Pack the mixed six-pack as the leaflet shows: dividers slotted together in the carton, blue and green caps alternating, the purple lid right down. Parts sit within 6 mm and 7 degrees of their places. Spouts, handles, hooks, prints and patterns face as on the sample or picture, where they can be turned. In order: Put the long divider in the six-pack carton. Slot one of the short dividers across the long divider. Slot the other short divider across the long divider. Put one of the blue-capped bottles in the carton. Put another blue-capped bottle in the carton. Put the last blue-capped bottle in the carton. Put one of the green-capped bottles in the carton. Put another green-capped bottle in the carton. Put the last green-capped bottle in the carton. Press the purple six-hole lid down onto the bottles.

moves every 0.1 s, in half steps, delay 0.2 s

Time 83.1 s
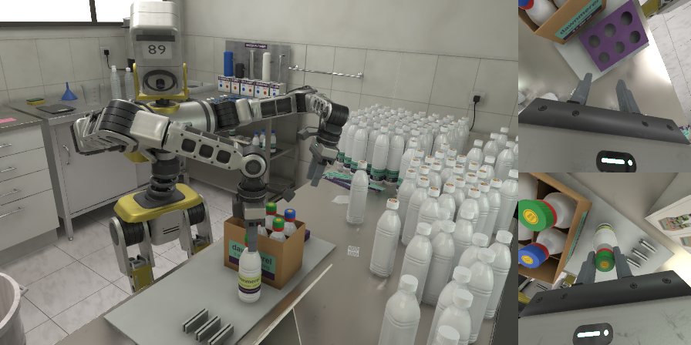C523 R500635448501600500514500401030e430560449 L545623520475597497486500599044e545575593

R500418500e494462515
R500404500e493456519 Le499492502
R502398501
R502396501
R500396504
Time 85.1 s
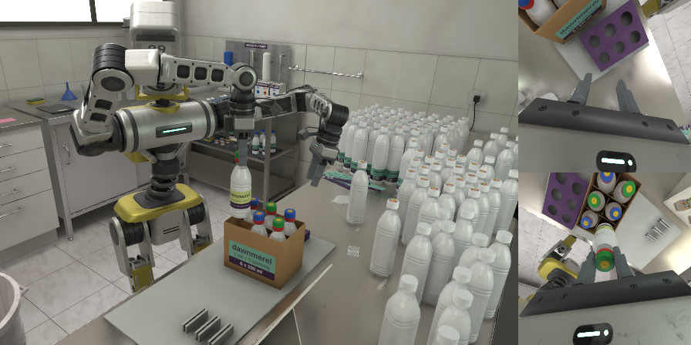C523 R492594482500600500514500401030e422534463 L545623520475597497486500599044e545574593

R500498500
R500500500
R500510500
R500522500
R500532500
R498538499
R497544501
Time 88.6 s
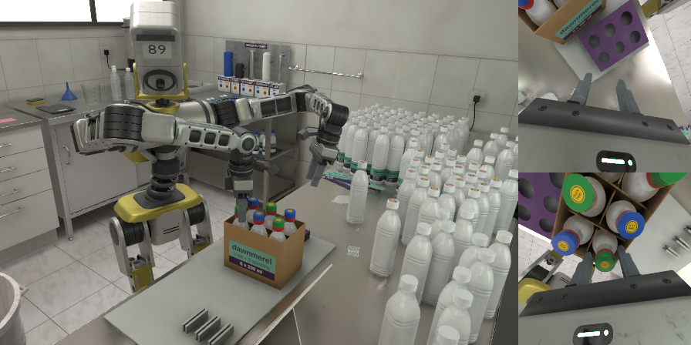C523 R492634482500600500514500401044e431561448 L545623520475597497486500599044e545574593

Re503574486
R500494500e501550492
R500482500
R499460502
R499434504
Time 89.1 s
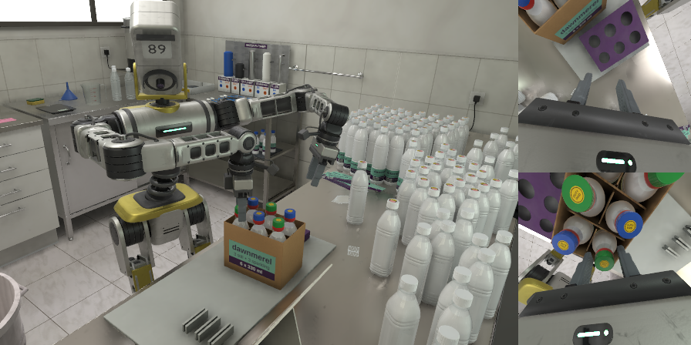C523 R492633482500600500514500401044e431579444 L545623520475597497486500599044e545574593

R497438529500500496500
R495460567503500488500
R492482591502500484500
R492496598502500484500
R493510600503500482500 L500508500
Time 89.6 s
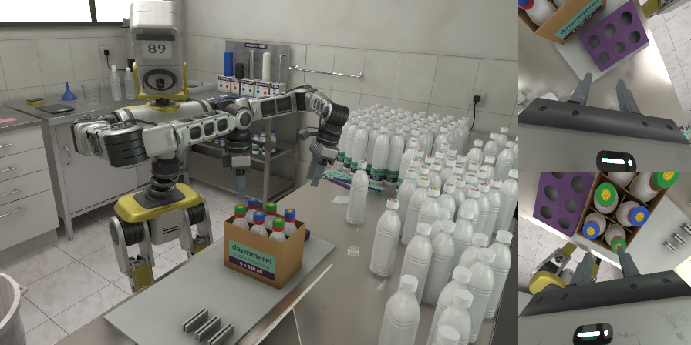C523 R491620492507600501514500401044e432572445 L545623520475597497486500599044e545574593

R492520598505500483500 L502518501
R492540587503500486500 L506538500
R495562573503500488500 L509560499
R497580551502498490500 L509578499
R498592527 L509588499
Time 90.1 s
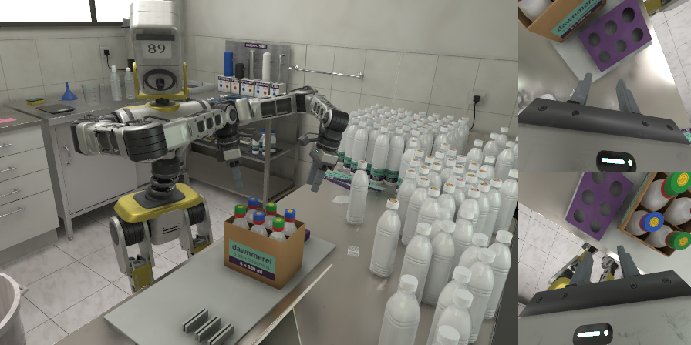C523 R489627518522598503514500401044e440572453 L545629520475597497486500599044e545575593

R497596512501500498500 L504590500
R499594502 L502586501
R500582500 L500574500
R500568500 L500558500
R498548499 L500540500e503506488
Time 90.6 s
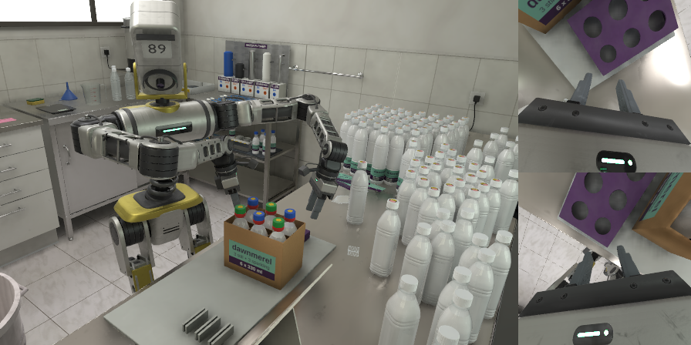C523 R488652523525597503515500401044e445584457 L547653520474597497486499599044e547581591

R498528499 L500526500e501500496
R500514500 L500512500e500502500
L500504500
hold
hold
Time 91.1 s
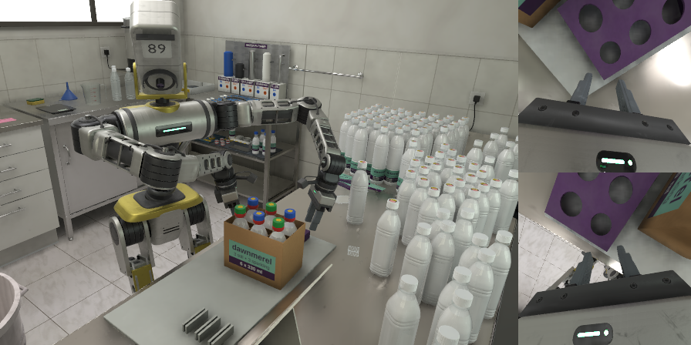C523 R488662524525597503515500401044e446590458 L547662520475597497486500599044e547583588

hold
hold
R501510498 L500510500
R501522498 L500522500
R501536498 L500536500
R502542501 L500542500
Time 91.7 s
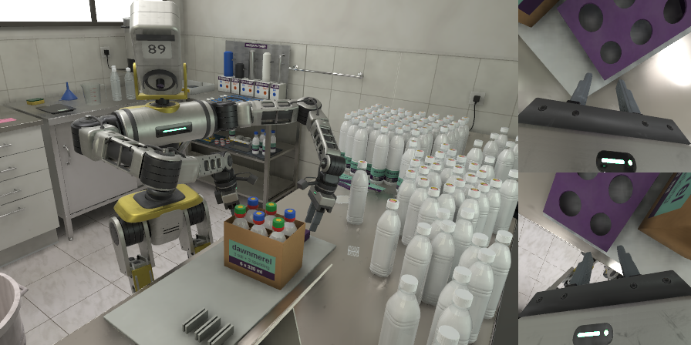C523 R488663523525597503515500401044e446591458 L547663520475597497486500599044e547583588

R506534500 L496532500
R513520501 L487518499
R515508500 L486508499
R513502501 L487504499
R508500501 L492502499
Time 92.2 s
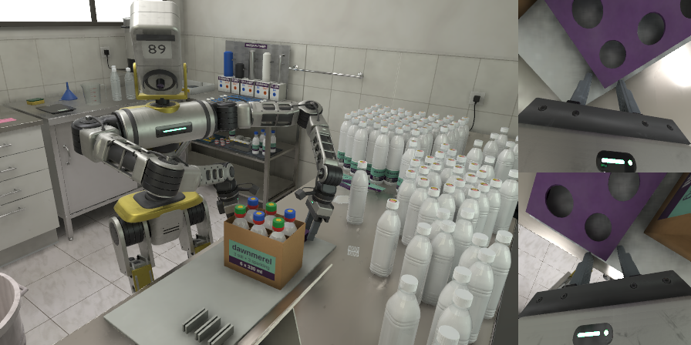C523 R490671523525597503515500401044e446596460 L545671520475597497486500599044e548586586

R506500500501500498497
R506500500501500498509 L494502500499500502497
L496502500499500502509
hold
hold
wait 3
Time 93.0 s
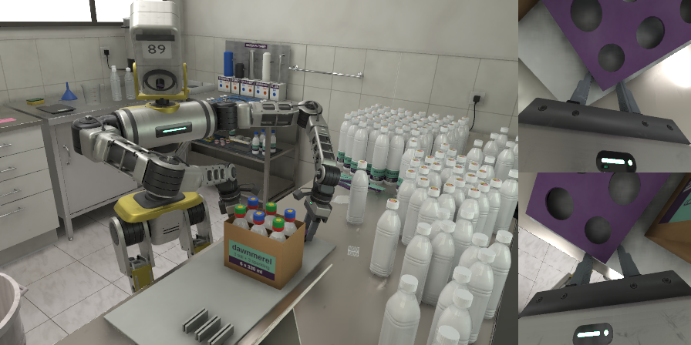C523 R491671523525597503515500401044e447596460 L544671520475597496486500599045e548586586

R504488500 L496488500
R504470500 L496470500
R505442498e499488497 L496442500e497478514
R505418498e496448488 L496420500
R503402497 L494404500
R503394499 L496396500
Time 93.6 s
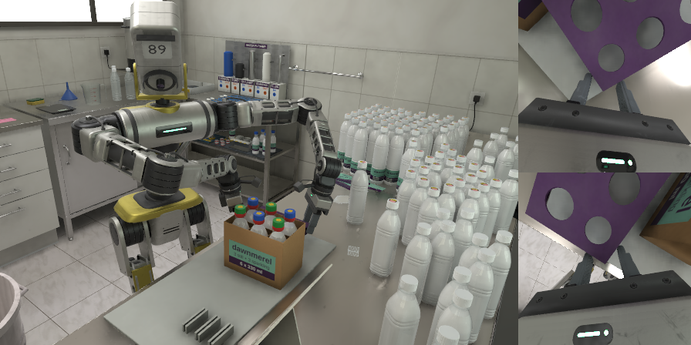C523 R491662524525597503515500401044e446594459 L544662520476597496486500599045e547583588

R504392500 L495394502
R503392497 L496392500
R502392494 L494392498
R501396487 L494396489
R495416457500498500500 L488420461500498504500
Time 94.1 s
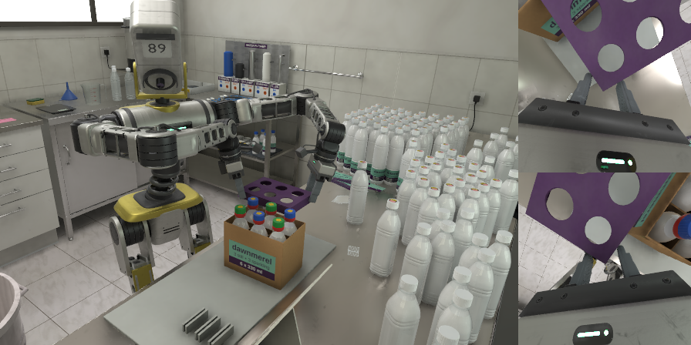C523 R491634523525597503515500401044e445577457 L544634520476597496486500599045e546577593

R488444422499496502500 L482448431500496506500e507462434
R482472398499496502500 L478476409500496506500
R481490391499496502500 L474496402499496504500
R481498391499496504500 L474506402499496504500
R481502396 L474508404498496506500
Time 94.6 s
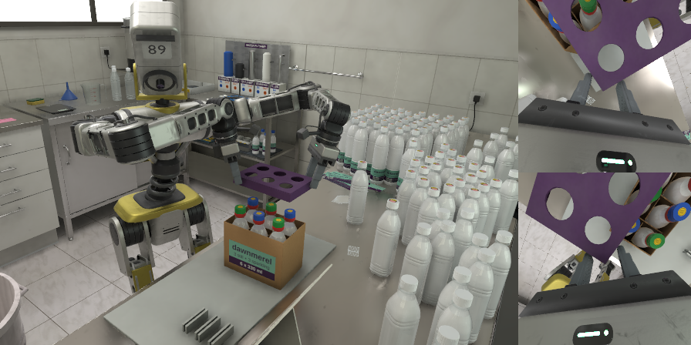C523 R488618506523597504518500402044e434571448 L541619504473596495483500598045e547569580

R483504407497498501500 L475508415
R484510425497498501500 L480512432497498503500
R493522452 L486524458497498503500
R498532478498500499500 L492534482
R501532492 L496532494
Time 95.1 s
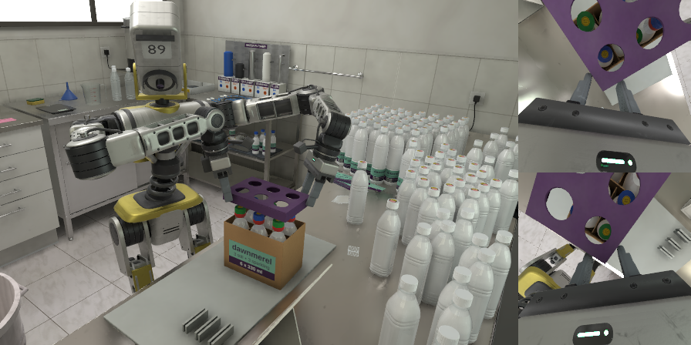C523 R482620482520598504521500402044e416575436 L536622482471595493479501598045e546568559

R503524499498500499490 L496524499
R503512499 L496512499e499498497
R504502501501500498504
R504500500501500498505
hold
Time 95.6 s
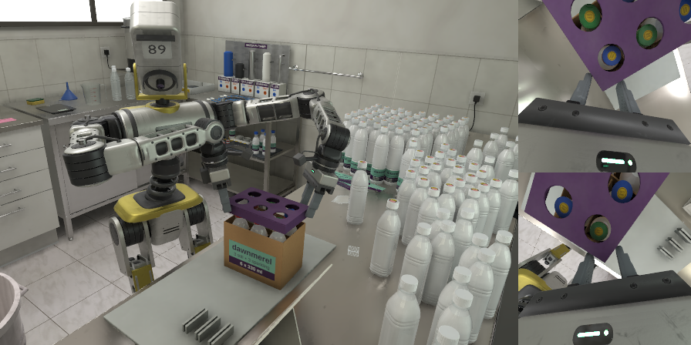C523 R482626480519598503521499402040e414579435 L536628480471595492479502598045e546570556

L496498500501500503500
hold
R502498501
hold
L496500500
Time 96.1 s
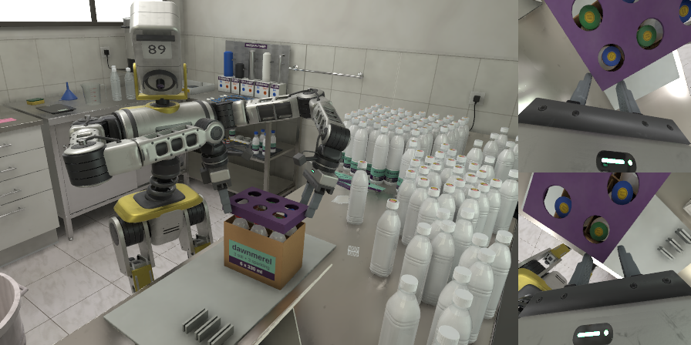C523 R482626480519598504522499402046e414579435 L536628480470595492479501598045e546570556

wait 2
R502504494501498498500 L492508503499498502500
R501512492500494500500 L491516505499494504500
R502516494 L492520503
R503518497 L495520502
R507518498 L497518501
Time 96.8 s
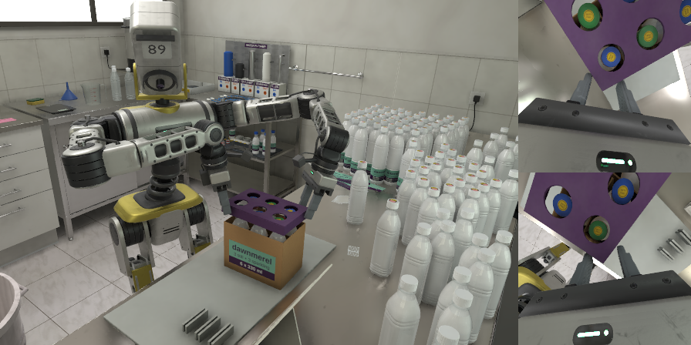C523 R482627479518598504524500403045e414580434 L535630481470595491476502597045e546571557

R509514499 L499514502
R508510501 L499512502
R504508500 L496510500
R499506497 L490506498
R493504497 L486504499
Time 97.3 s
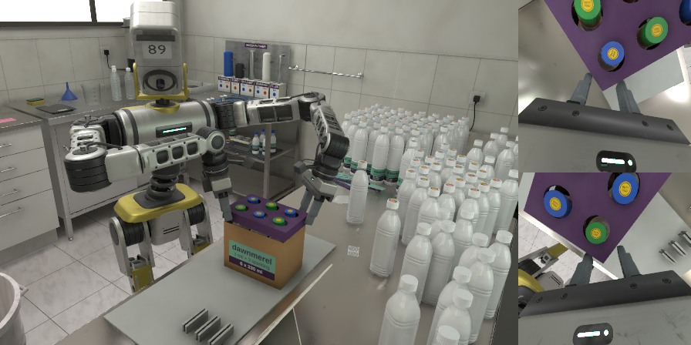C523 R483632479518598504525500403045e414582434 L536634481470595491476502597045e546573557

R494506498500502496500 L487502499503500499500
R499510497500502494500 L492502499503500497500
R501518498503500493500 L494508500504502495500
R503522499503500493500 L496512500501502496500
R503514499 L496510500501502498500
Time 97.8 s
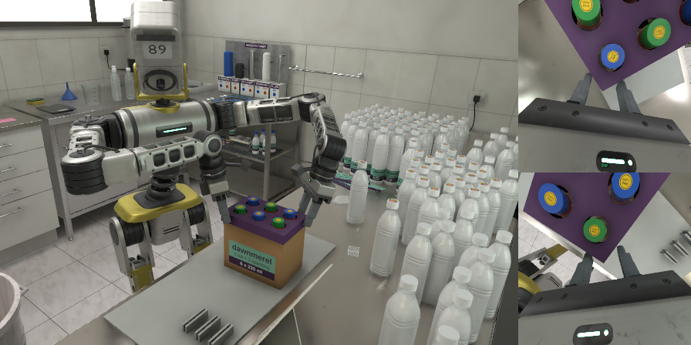C523 R481634479520598504524499403045e412583434 L535635481472596492475501597045e546573556

R503506499
hold
hold
R494500498 L504500501
R489496496500502500505 L512494503502500501510
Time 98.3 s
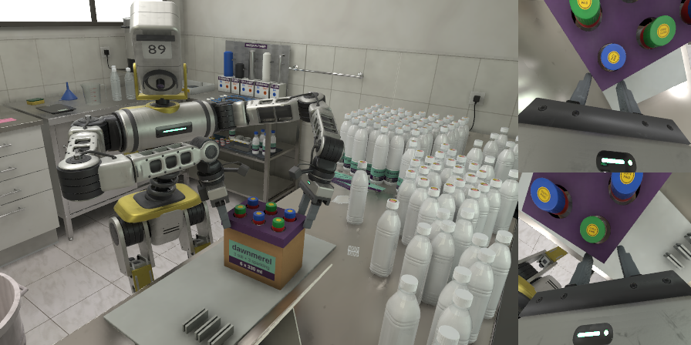C523 R482637479523597506525500403045e411586433 L535637481474596493476501597045e546573556

R491480496 L512478503502500501506
R498466499e496476499 L504464501500500500500
R511468504 L490466498
R523478507 L479476494
R533488509 L469490492
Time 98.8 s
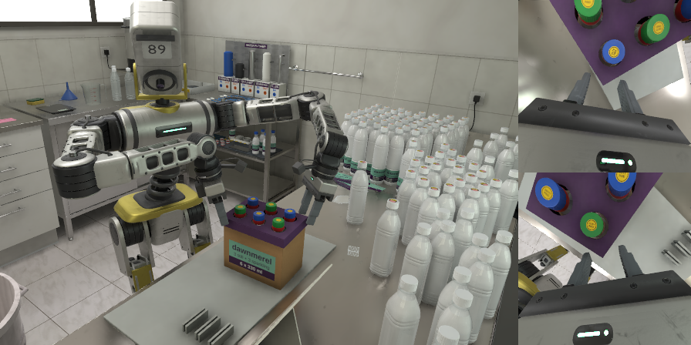C523 R480633478524597506524500403050e409583432 L537632481474596493476500597050e546571556

R539496511 L463498490
R531506510 L469506490
R517514505 L483512493
R508520501 L493520497
R502524501 L498524499
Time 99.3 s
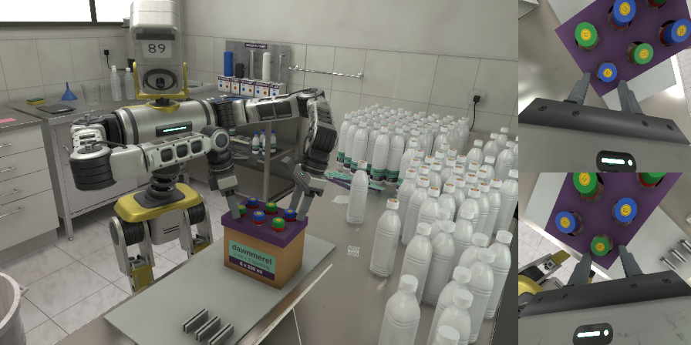C523 R488630481523597506524500403050e417582436 L529630479474596493476500597050e545569554

R500524500 L500526500
R501520498 L500524500
R500512500 L500516500
hold
hold
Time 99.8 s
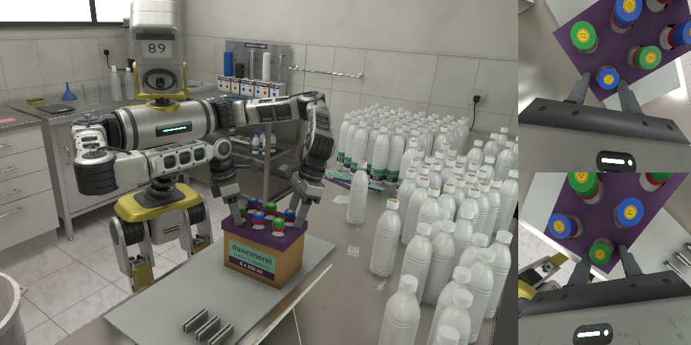C523 R489635481524597506524500403050e418584436 L528635479474596493476500597050e545571553

hold
R496496499 L504494501
R491484496500500500520 L509480504500500500519
R481458493 L521458506e497480512
R473438487 L528440511e497474514
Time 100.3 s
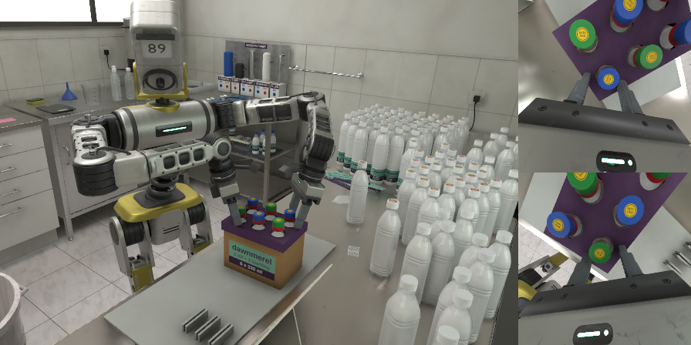C523 R489635481523597506524500403050e418584436 L528635479474596494476500597050e545572554

R463432479 L535432520e499476525
R461434474 L539432526e500478528
R465444473 L535444527
R474456479 L528456522
R482470486 L520472514
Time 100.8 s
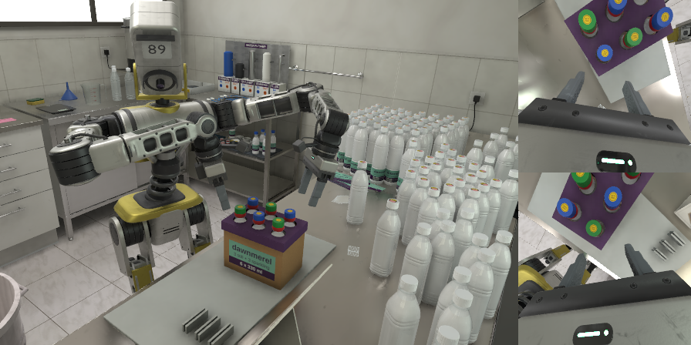C523 R480619476524597506524500403070e409577433 L537618484474596493476500597069e545566559

R488484491 L512484509
R496492494 L505492504
hold
hold
hold
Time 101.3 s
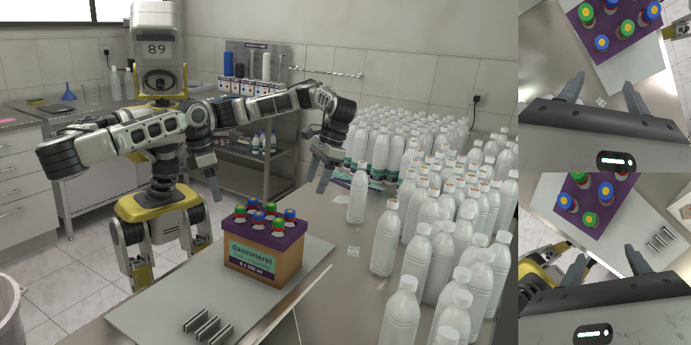C523 R476613473524597506524500403070e403574432 L541612487474596493476500597069e545564562

hold
hold
hold
hold
hold
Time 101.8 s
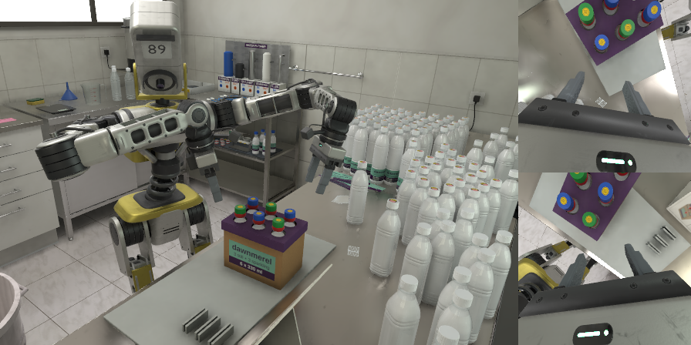C523 R476613473524597506524500403070e404574432 L541612487474596493476500597069e545564562

hold
hold
hold
hold
hold
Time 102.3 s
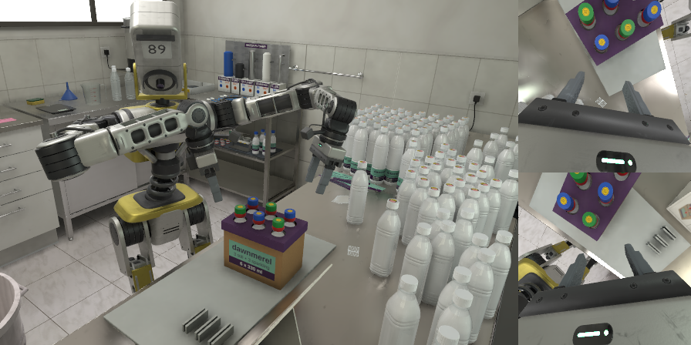C523 R476613473524597506524500403070e404574432 L541612487474596493476500597069e545564562

done
